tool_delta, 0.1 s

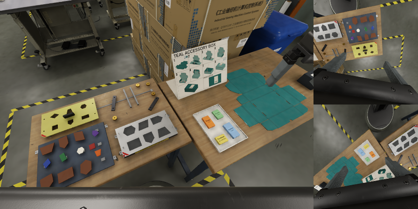R 362 258 261, 0 100 0, -100 0 0, 110. L -494 218 277, -3 100 4, -100 -2 -3, 110. Base. Head 0 54. Camera 743, 0 81 58, 100 0 0

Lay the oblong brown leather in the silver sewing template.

R500500500500500500500 L523540521498498499500 B500500500
